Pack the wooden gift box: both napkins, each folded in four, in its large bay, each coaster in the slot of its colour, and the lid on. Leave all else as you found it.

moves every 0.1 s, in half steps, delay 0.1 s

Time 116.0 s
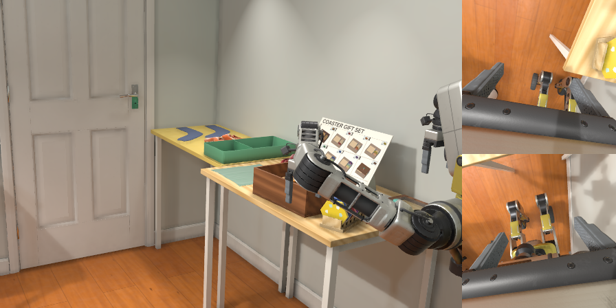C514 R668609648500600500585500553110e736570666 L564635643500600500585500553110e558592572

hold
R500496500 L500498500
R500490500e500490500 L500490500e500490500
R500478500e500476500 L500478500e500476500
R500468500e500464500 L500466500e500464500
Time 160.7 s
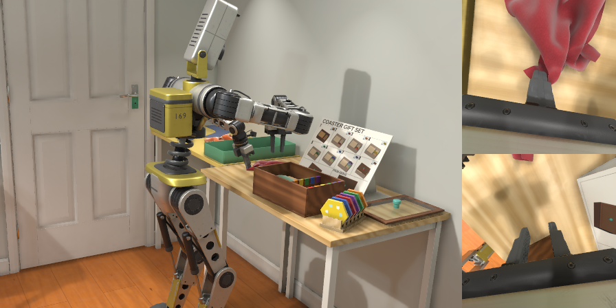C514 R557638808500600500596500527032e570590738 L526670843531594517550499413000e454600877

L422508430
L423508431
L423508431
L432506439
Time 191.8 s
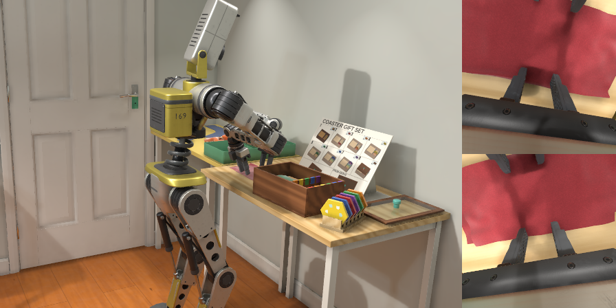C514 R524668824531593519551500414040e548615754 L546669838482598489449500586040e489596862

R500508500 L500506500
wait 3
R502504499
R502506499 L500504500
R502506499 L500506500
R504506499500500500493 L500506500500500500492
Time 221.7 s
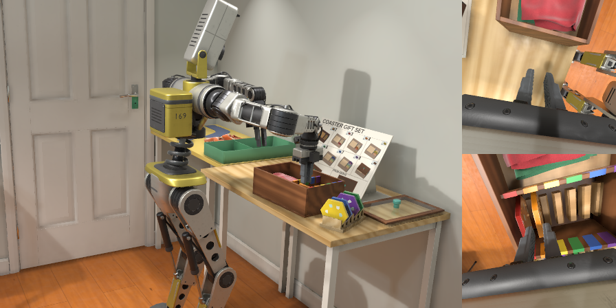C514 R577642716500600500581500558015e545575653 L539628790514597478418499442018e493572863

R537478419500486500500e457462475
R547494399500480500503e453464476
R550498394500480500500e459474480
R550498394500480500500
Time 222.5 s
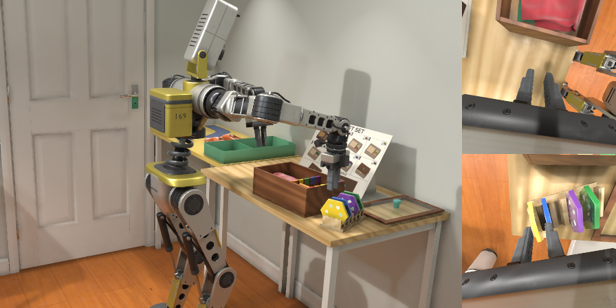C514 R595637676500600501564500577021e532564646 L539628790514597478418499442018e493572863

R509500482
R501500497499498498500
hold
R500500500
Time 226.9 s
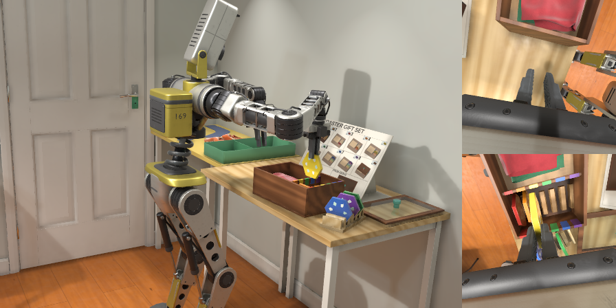C514 R582621721500600500582500557009e551578657 L539628790514597478418499442018e493572863

R502522499
R502548499
R502570499
R500580500
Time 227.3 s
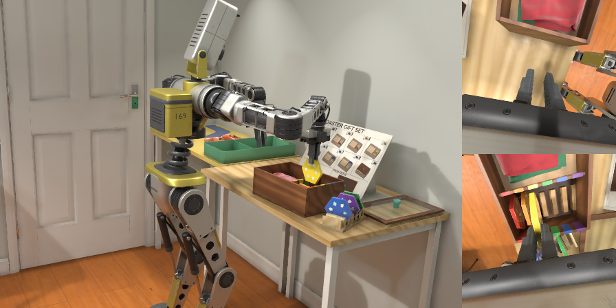C514 R582628721500600500582500558009e550579657 L539628790514597478418499442018e493572863

R500574500
R500562500
R500552500
R500546500
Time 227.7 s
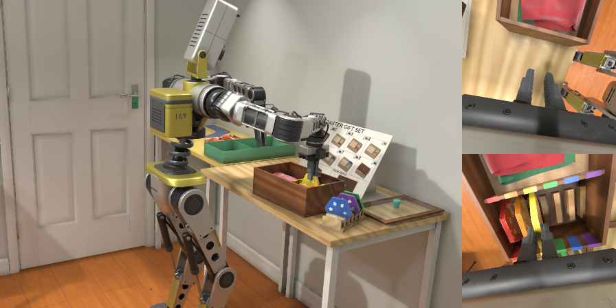C514 R582644721500600500582500558009e550582657 L539628790514597478418499442018e493572863

R500536500
R500524500
R498512501
R500504500
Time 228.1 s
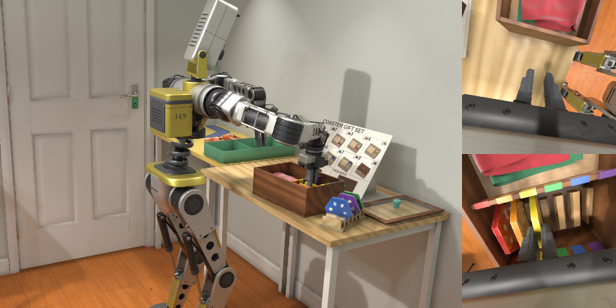C514 R582650721500600500582500558009e550583657 L539628790514597478418499442018e493572863

hold
hold
R500498500500500500507
hold
R500500500500500500510
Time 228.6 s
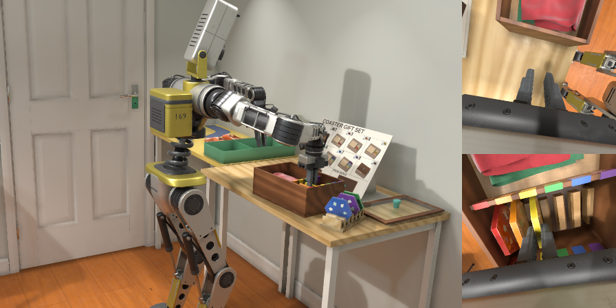C514 R582650721500600500582500558009e550583657 L539628790514597478418499442018e493572863

R500500500500500500506
hold
hold
hold
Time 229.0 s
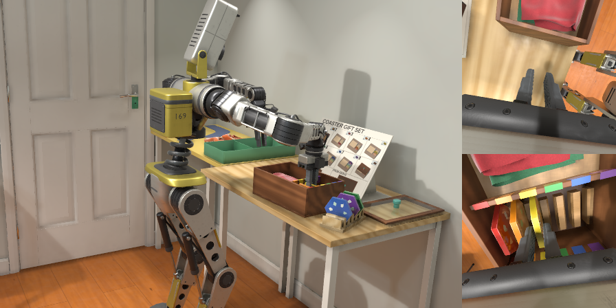C514 R582650721500600500582500558016e550583657 L539628790514597478418499442018e493572863

hold
R500494500
R500468500
R503442497500498500500
R522440484500494500500
R546454467500488500503
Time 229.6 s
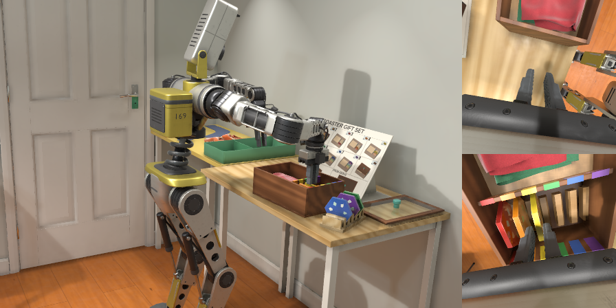C514 R583642720500600500581500558016e549580656 L539628790514597478418499442018e493572863

R572476445500482500500
R591490432500476500505
R598496428500474500500
R596498428500474500500e518508515
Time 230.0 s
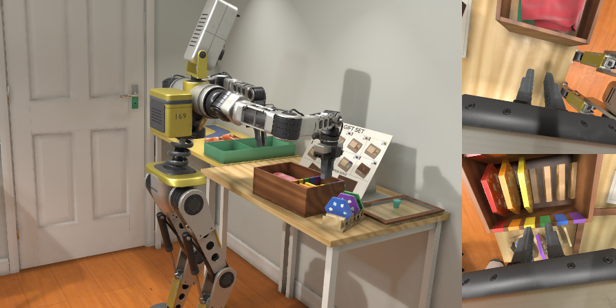C514 R599637708500600500572500569021e550580657 L539628790514597478418499442018e493572863

R579500441499480498500
R557500457499486498500
R528500477497492499500
R511500494
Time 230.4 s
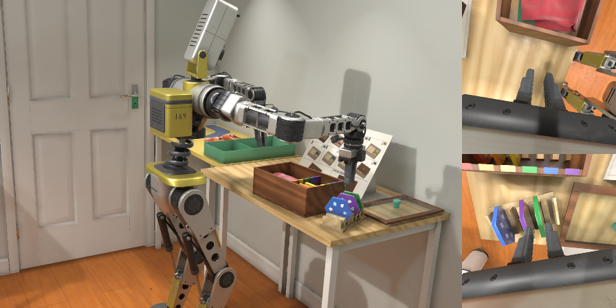C514 R614637697499600501562500578021e553582659 L539628790514597478418499442018e493572863

hold
R500500500500500500500
hold
hold
R500514500
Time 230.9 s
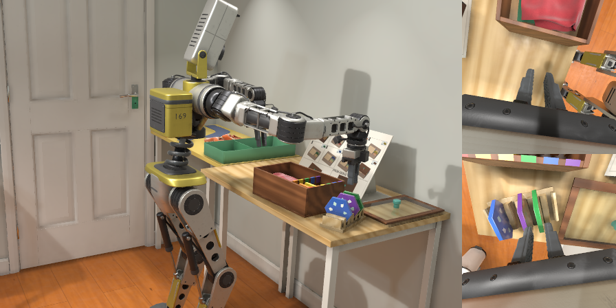C514 R615637697500600500561500579021e553582660 L539628790514597478418499442018e493572863

R500528500
R500540500
R502546499
R500544500
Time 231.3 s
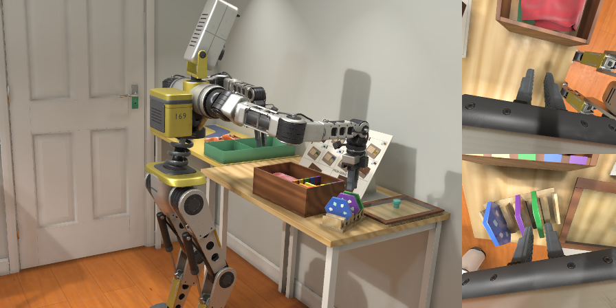C514 R615643697500600500561500579021e553583660 L539628790514597478418499442018e493572863

R500536500
R500520500
hold
hold
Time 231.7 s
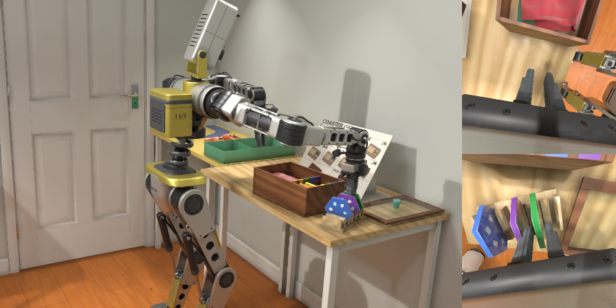C514 R615649697500600500561500579021e553585660 L539628790514597478418499442018e493572863

R500500500500502500494
hold
hold
R500500500500500500486
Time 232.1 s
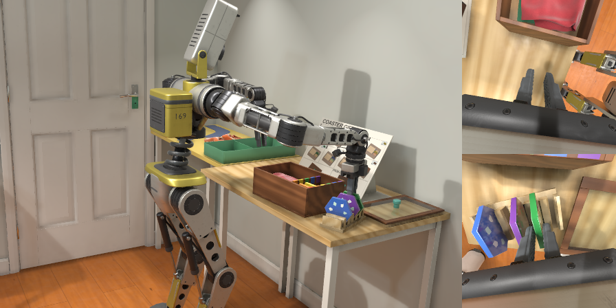C514 R615649697500600500562500578015e553585660 L539628790514597478418499442018e493572863

hold
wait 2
R500486500
R500470500
R500444500
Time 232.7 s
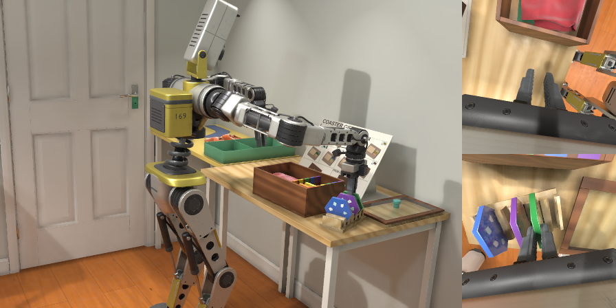C514 R615649697499600500562500578009e553585660 L539628790514597478418499442018e493572863

R500420500
R501398502
R498392505
R480412522500506500500
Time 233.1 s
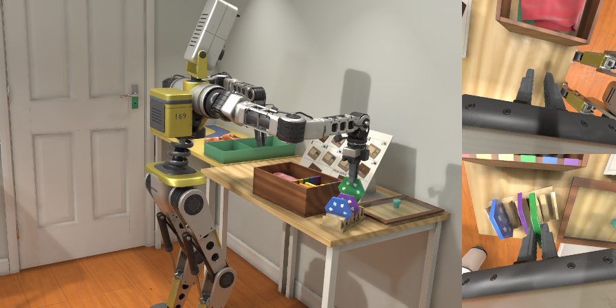C514 R615630697500600500562500578009e553581660 L539628790514597478418499442018e493572863

R459444542500512500500
R440476563500518500500
R426498581500524500500
R420508587501526502500
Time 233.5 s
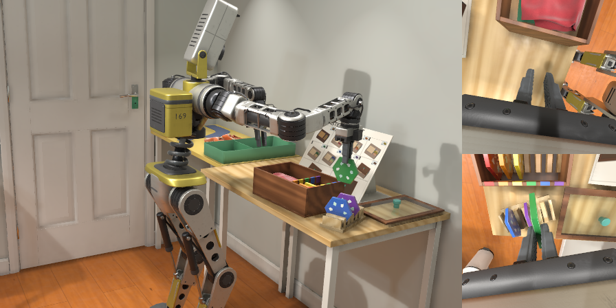C514 R605619707501600500570500572009e553580659 L539628790514597478418499442018e493572863

R422508586501524502500e513506512
R437506569501520502500
R456504549501514502500
R477504525
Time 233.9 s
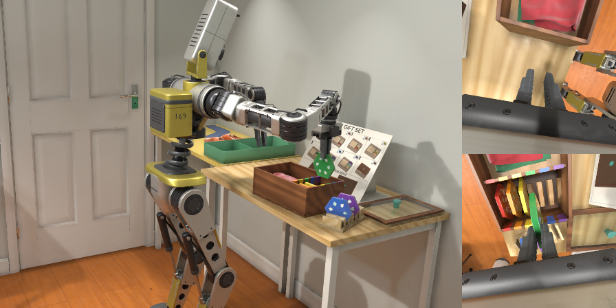C514 R592621722501600499580500560009e555581662 L539628790514597478418499442018e493572863

hold
hold
hold
R500522500
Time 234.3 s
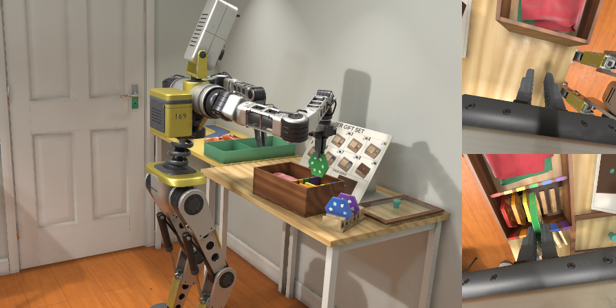C514 R589621725500600500581500558009e556582663 L539628790514597478418499442018e493572863

R500546500
R500570500
R500582500
R500576500
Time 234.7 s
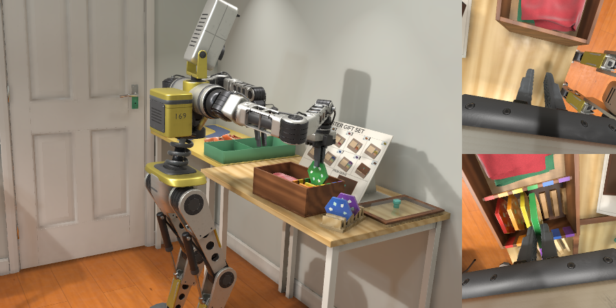C514 R589632725499600500581501558009e555583662 L539628790514597478418499442018e493572863

R500562500
R500552500
R500546500
R500534500
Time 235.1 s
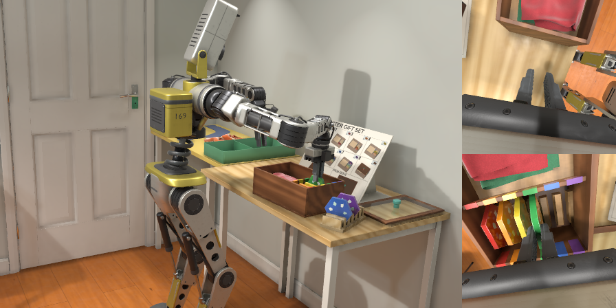C514 R589646725500600500581500558009e555586662 L539628790514597478418499442018e493572863

R500524500
R500512500
R500504500
hold
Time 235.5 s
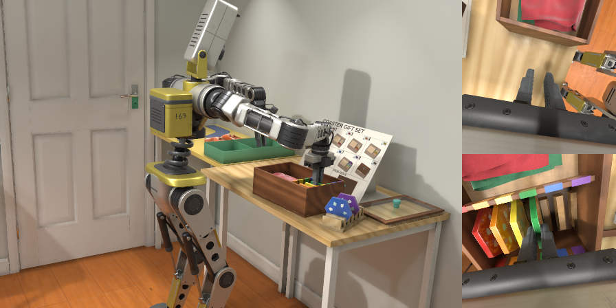C514 R589650725500600500581500558009e554587662 L539628790514597478418499442018e493572863

hold
R500500500500500500507
hold
R500500500500500500510
R500500500500500500506
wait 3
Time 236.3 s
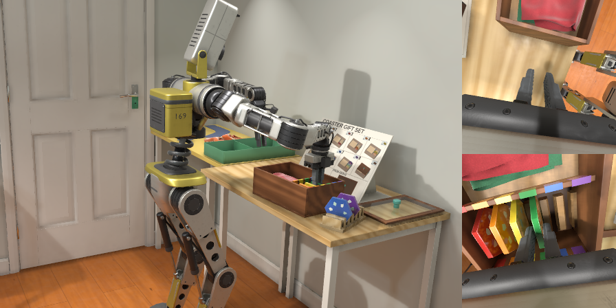C514 R589650725500600500581500558015e554587662 L539628790514597478418499442018e493572863

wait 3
R500486500
R500460500
R502444493
R505444477500496500500
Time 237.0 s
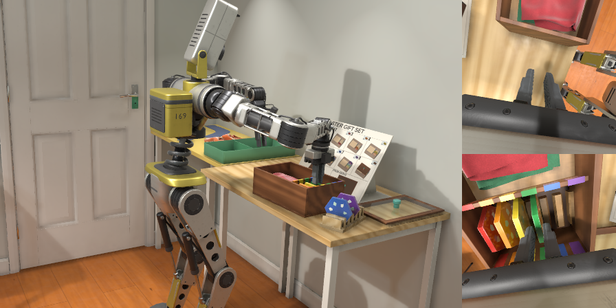C514 R589645725500600500581500558015e554586662 L539628790514597478418499442018e493572863

R514458449500490500503
R524478416500484500500
R528492393500482500500
R528498386500480500500
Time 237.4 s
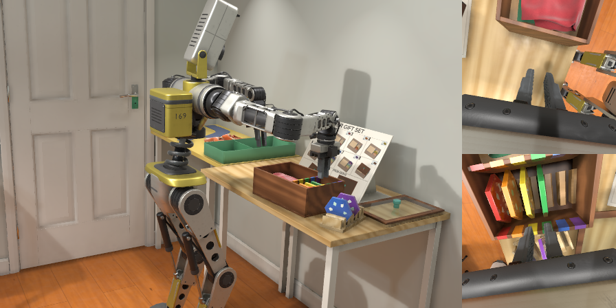C514 R592637712500600500576500565018e549579656 L539628790514597478418499442018e493572863

R530498386500480500500
R530498386500480500500
R526498400500482500503
R520498423500486500500
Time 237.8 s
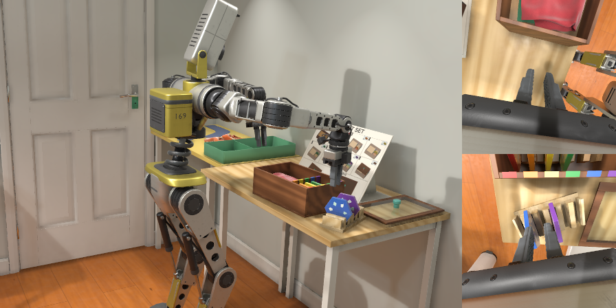C514 R599637685500600500565500576021e539567649 L539628790514597478418499442018e493572863

R511498454500490500500
R505500479
R501500496
hold
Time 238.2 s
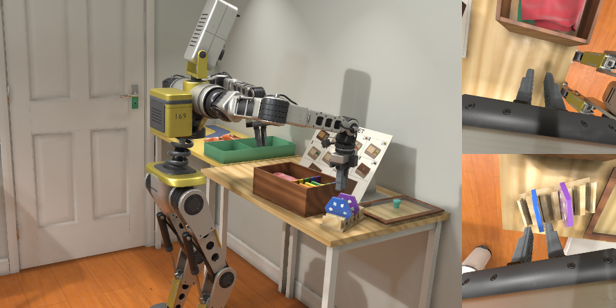C514 R601637679500600501562500579021e537566648 L539628790514597478418499442018e493572863

hold
hold
hold
R500514500
R500528500
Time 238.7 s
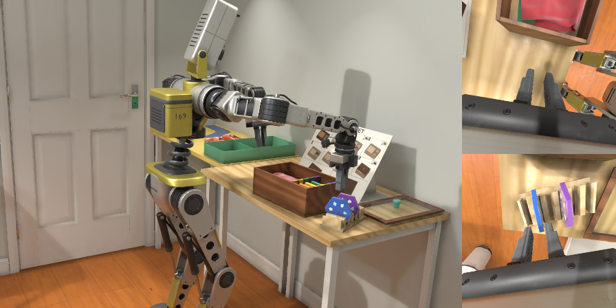C514 R601637679500600500562500579021e537566648 L539628790514597478418499442018e493572863

R500540500
R500546500
R500544500
R500536500
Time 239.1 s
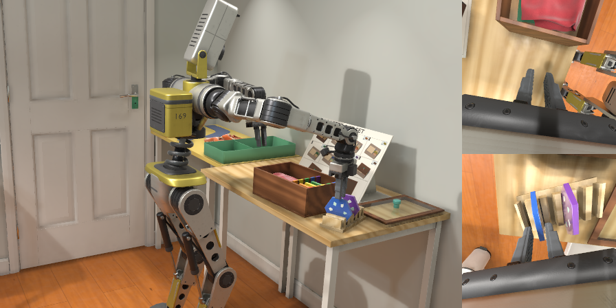C514 R601647679500600500562500579021e539568649 L539628790514597478418499442018e493572863

R500520500
hold
R500500500
R500500500500500500493
hold
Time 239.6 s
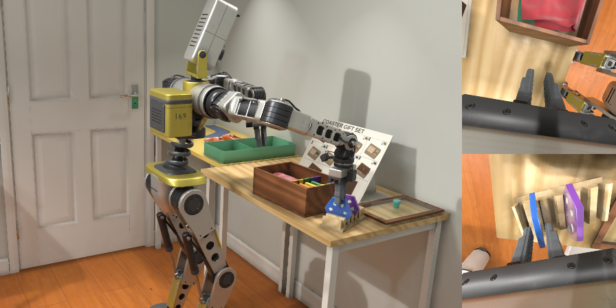C514 R601649679500600500562500579021e540569649 L539628790514597478418499442018e493572863

hold
hold
R500500500500500500486
hold
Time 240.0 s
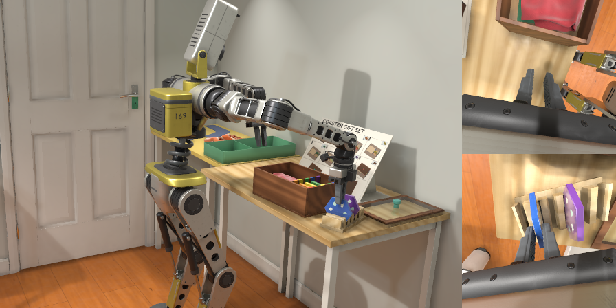C514 R601649679500600500562500579009e540569649 L539628790514597478418499442018e493572863

hold
hold
R500484500
R500462500
R500428500
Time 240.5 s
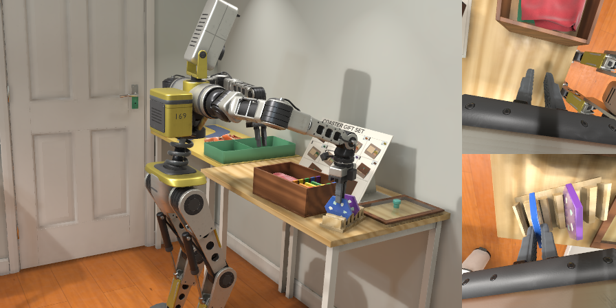C514 R601646679500600500562500579009e539568649 L539628790514597478418499442018e493572863

R500400500e482488491
R499382504
R499384515500502500500
R492426556498510501500
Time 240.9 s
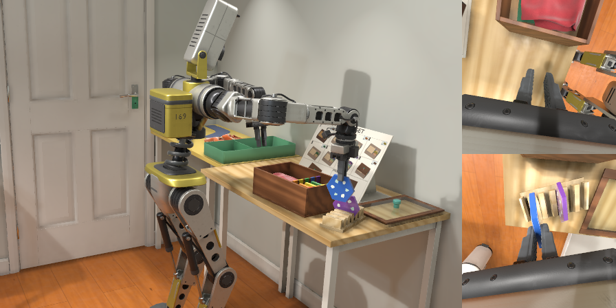C514 R601623680500600500562500578009e536566648 L539628790514597478418499442018e493572863

R487474602500518500500
R486502630500520500500
R486506636501522502500
R484508637501522502500e574562559
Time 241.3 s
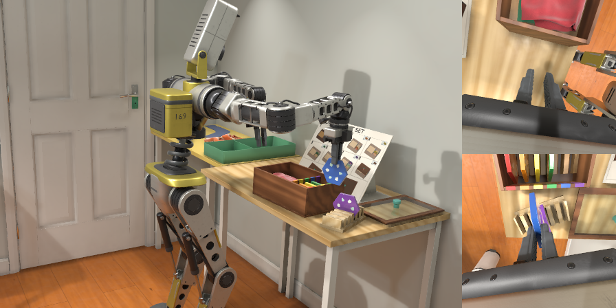C514 R598620705500600500573500569009e548576655 L539628790514597478418499442018e493572863

R484508631500522500500e572556572
R489504608500518500500
R491504577502512499500
R495502540502506499500
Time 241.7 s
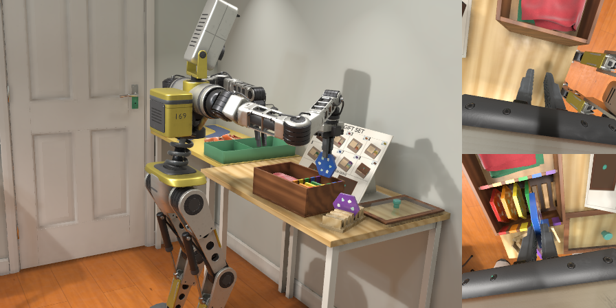C514 R595621728500600500581500559009e560586668 L539628790514597478418499442018e493572863

hold
hold
hold
hold
